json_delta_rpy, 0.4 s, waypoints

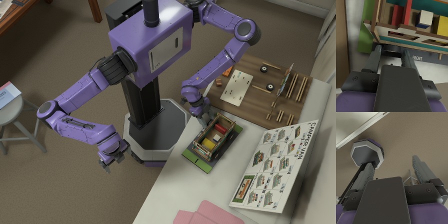R 330 -460 231, 0 0 -100, 0 -100 0, 94. L 409 -1 33, 58 6 -81, 10 -99 0, 51. Base. Camera 765 -580 1298, -37 33 -87, 70 71 -3

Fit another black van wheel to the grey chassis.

{"right": {"position": {"x": -0.1, "y": 0.0, "z": 0.0}}, "left": {"position": {"x": -22.6, "y": 19.5, "z": 30.6}, "rotation": {"roll": 5.5, "pitch": 1.9, "yaw": -3.7}, "grip": 0.58}}
